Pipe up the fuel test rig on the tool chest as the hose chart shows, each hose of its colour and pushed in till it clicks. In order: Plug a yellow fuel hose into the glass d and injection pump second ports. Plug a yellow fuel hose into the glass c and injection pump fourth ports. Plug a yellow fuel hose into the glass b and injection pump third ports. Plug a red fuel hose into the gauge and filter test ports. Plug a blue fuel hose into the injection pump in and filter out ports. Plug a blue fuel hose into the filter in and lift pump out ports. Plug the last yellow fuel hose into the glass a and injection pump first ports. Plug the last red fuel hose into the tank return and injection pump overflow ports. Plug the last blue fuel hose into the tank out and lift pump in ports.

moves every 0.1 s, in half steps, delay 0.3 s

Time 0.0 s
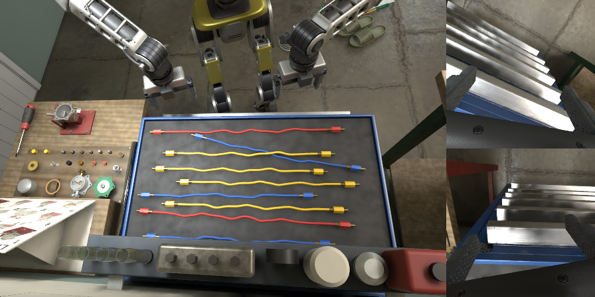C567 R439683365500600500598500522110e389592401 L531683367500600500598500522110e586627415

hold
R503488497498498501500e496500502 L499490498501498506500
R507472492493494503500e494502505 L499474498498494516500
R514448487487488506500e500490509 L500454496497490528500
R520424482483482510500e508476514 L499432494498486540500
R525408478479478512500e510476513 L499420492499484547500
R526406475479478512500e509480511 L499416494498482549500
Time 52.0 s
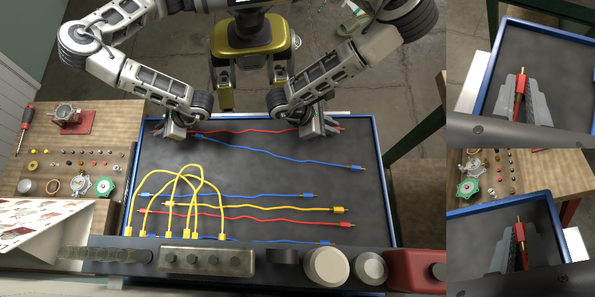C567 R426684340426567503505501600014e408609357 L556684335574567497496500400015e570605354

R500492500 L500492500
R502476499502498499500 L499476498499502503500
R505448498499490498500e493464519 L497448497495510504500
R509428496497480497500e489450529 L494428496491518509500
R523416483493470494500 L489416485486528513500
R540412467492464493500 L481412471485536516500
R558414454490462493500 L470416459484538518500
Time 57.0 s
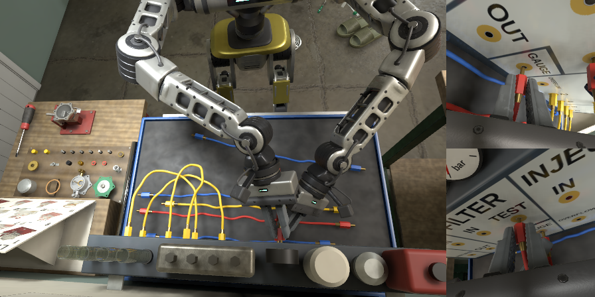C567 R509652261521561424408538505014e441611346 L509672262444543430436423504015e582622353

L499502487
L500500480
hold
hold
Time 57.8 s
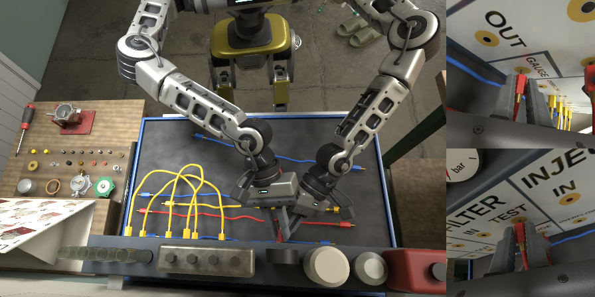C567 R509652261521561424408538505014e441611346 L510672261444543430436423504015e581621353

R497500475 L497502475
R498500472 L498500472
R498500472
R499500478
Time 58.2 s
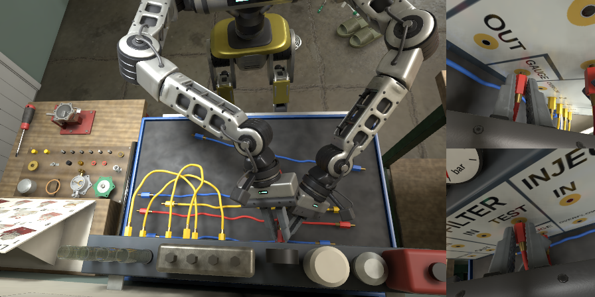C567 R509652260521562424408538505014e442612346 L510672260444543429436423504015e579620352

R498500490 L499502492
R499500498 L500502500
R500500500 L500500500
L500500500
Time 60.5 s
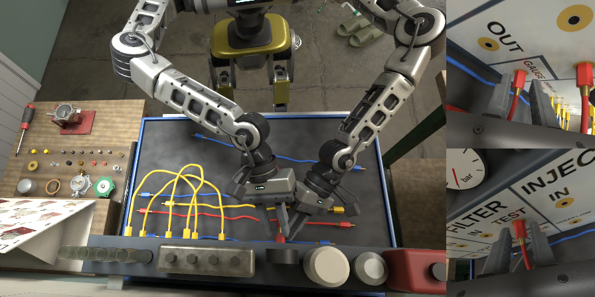C567 R507647263519561423408538507024e439607348 L513668262446544428435424502025e585619355

R438474587512552508500 L566442554516464477500
R435506593513554509500e504462523 L571466556518462477500
R432530597513556509500e503472516 L573484555520460476500
R430546597513556509500e501486508 L574496557520458476500
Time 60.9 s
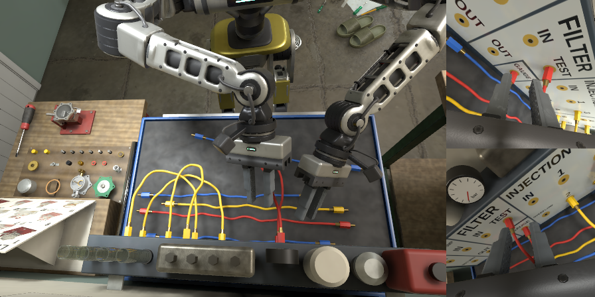C567 R498634277496566425412533534024e437595353 L524652272467555423428433483025e592604363

R431550599512556508500e501496502 L572500557518458477500
R431546599513558509500e500496504 L572502557517458475500e496482511
R431536599513558509535e506482513 L574502557519458474535
R433534598513556509500e507470521 L574514557520458476500
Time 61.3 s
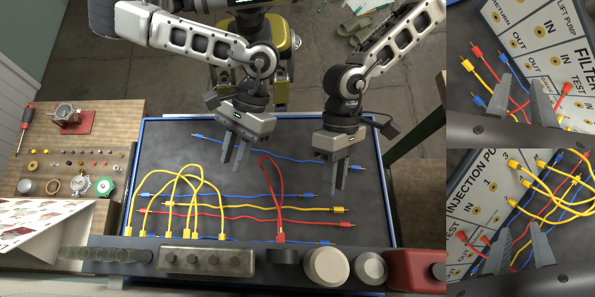C567 R484639298465571439431524568024e437589357 L539647284499567426427449454025e593593370

R434536598513558509500e506476517 L569526556520458476500e490500492
R444554585515558509500e505504498 L560550550519458474500e485522472
R456572568514558507500e507530477 L548574538519458474500e474540452
R471586544512556508500e518552461 L530588522517458475500e457554438
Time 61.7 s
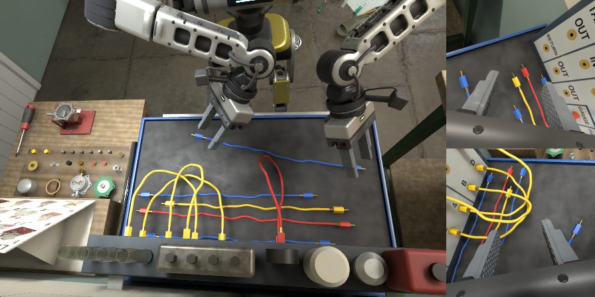C567 R469647319440572464463514592060e437585360 L555648296532573440438469428060e592589373

R488588521512552508500e527564457 L514588511516460477500
R497572508510542507500 L505572506513470481500
R500548504506528504500 L501548502509480487500
R500524504503514501500 L499522503504490494500
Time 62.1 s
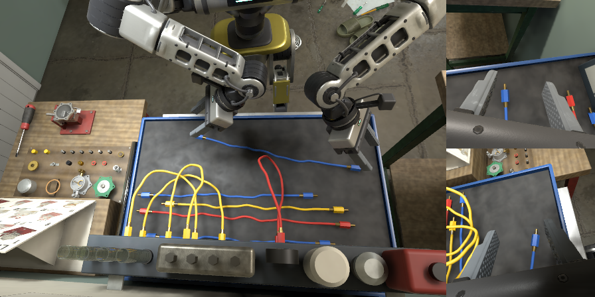C567 R459661333428570499503505600059e438590356 L565662305560571464459489409060e586596364

hold
L500500500
hold
R501500497500500500500
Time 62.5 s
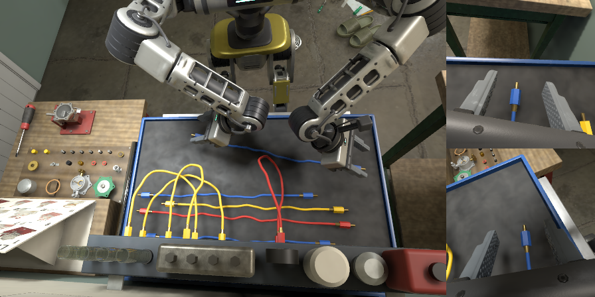C567 R459673334428567519526500597059e442600351 L566673306572567480474500403060e577604356

hold
R500506500500500500461 L498506501500498500461
R496514502500502500500 L496514502500496500500
R495526502500506500500 L494526501503494501500
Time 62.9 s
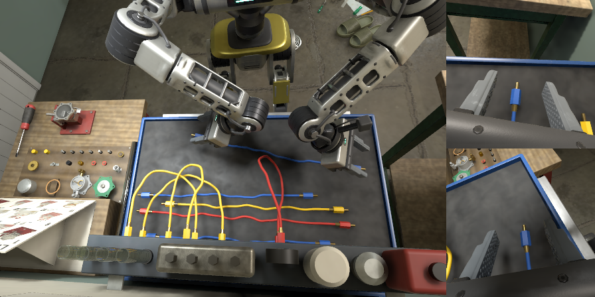C567 R459673334428567519526500597059e442600351 L566673306572567480474499403060e577604356

R495536502500508500500 L493536499503492501500
R496540502500506500500 L496540500500492500500
R497536499 L498536501
R500526500e506512495 L498526501
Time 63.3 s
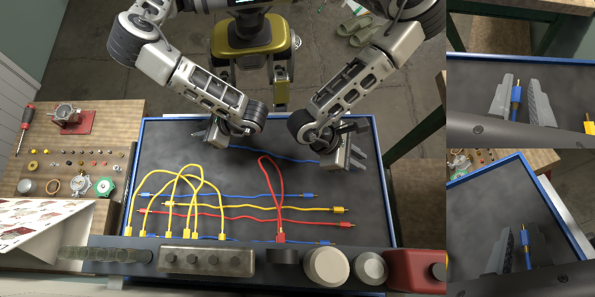C567 R458676335428567521528500596020e442602350 L565676306572567483477500403021e576607355

R500518500e505506498 L498516501
R500510500e502504499 L500508500
R500504500e500502500
hold
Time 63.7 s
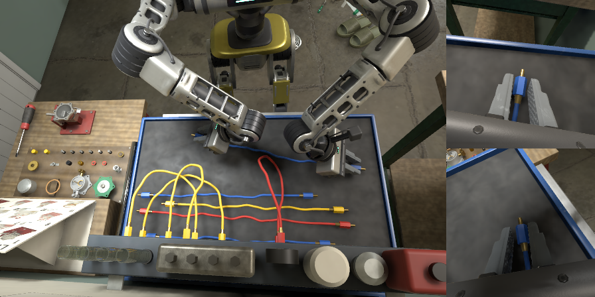C567 R458683335429567523531500595020e443606348 L564683306573567485480500402021e574611353

hold
R500502500502500499480 L500504500501500502480
hold
hold
L502504499
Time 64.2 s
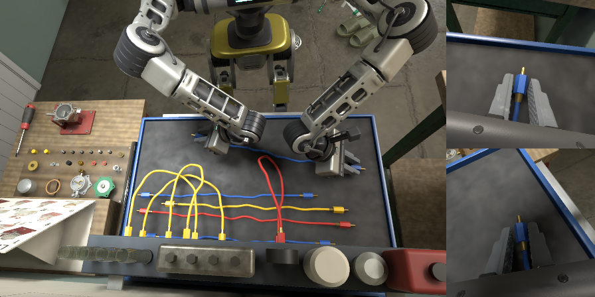C567 R458684335429567523531500595020e443607348 L564684306573567485480500402020e574612353

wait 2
R501490502 L500492500
R502476505 L499476503
R505452515500496500500 L498452514500504500500
R506434524500490500500 L496434526500508500500e516450521
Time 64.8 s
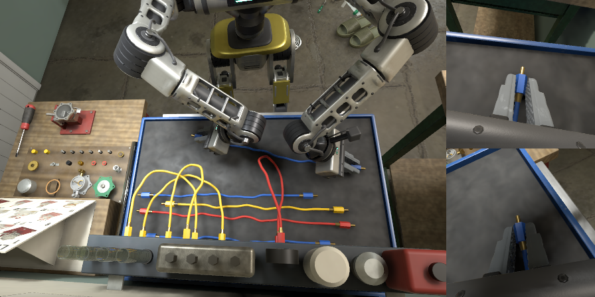C567 R458684335429567523531500595015e443607348 L564684306573567485480500402015e574612353

R505420522500474500500 L498420525500520500500e526438532
R503414516500458500500e490430537 L498412516502532499500e536438541
R502408505500448500500e487426545 L498408505500540500500e541442547
R505406491500444500500e492420556 L494406496499544498500e540448550
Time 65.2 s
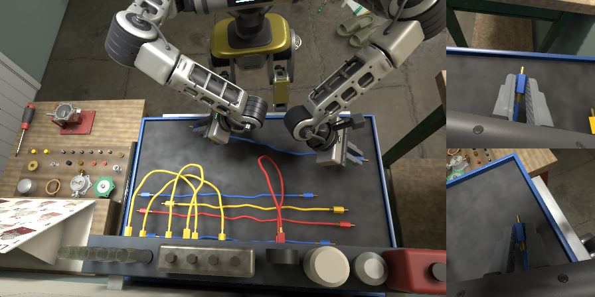C567 R459673338428567519525500597015e441601350 L563673309572567482475500403015e576606355

R515414469500442500500e495434553 L484416483499546498500e533458544
R526428451499440503500e494460536 L473430470500546500500
R540456427499440503500e499486513 L461454456500546500500
R548478408500440500500e504502498 L449476446500546500500
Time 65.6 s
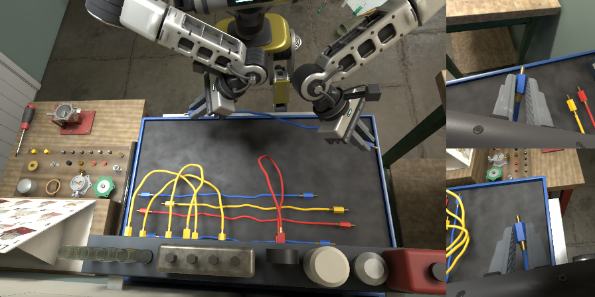C567 R460653338427567489486500599014e439585360 L562653310563567461447500415015e585593365

R553492399500440500500e504510489 L443492442500546500500
R555500398500440500500e499518483 L441500443498548501500
R557502398499440498500e489528476 L441502443498548501500
R557502398499440498500 L441502441498546501500
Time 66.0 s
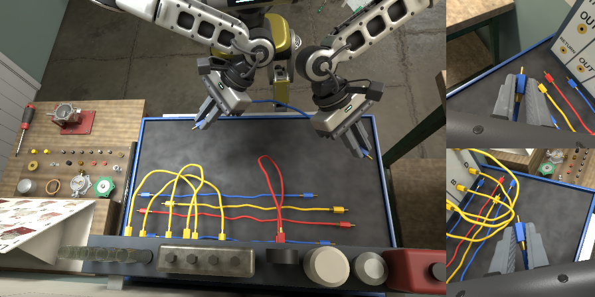C567 R469644321438567459444499583014e439580364 L553644300546567442422500438015e587589369

R557504398497438499500 L441502441500546500500
R558508399497438499500 L441504443501546502500
R556516400499442498500 L445510446499546503500
R550524401499448498500e495542474 L448522449498542501500
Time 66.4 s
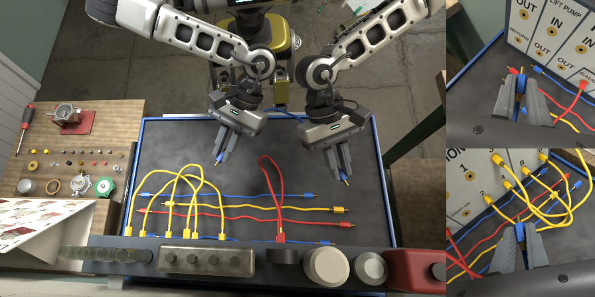C567 R481644300461567436414499551014e438585360 L540644288524566429405500468015e586592367

R534532406499460498500e504544474 L462546454500530500500
R519532417499476498500e513544475 L476568461500518500500
R509526437499488498500e515536480 L490588467
R501516458 L496594471
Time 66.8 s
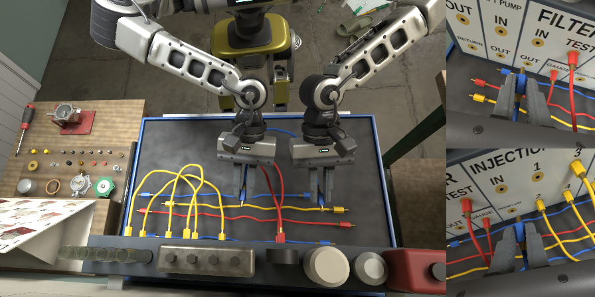C567 R492648279490566426401500513014e436593354 L529648276501566425400500500015e585598362

R497508479 L498580472
R499504492 L498558470
L497534475
L501514482500502500500
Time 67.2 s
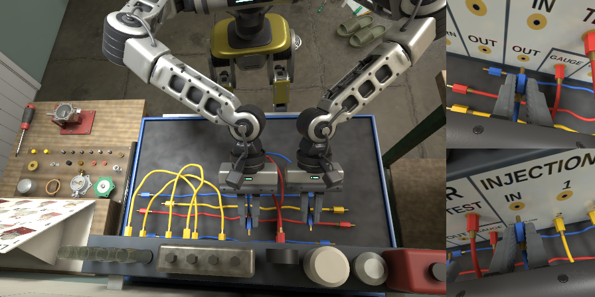C567 R493652267496566425400500505014e439600350 L527666269497567426400500505015e581608356

R500500500 L500502491
hold
hold
hold
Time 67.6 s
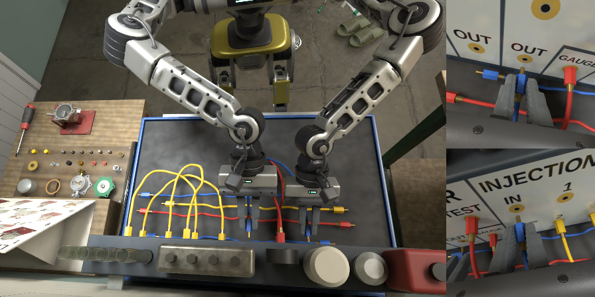C567 R493652266496566425400500505014e439601350 L527672264496567425400500506015e578614353

R499500492503500501500 L499500492
R499500483 L499500483501498502500
R499500478 L498500477e482502495
R499500478 L496500477500500500500
R498500486 L501498487
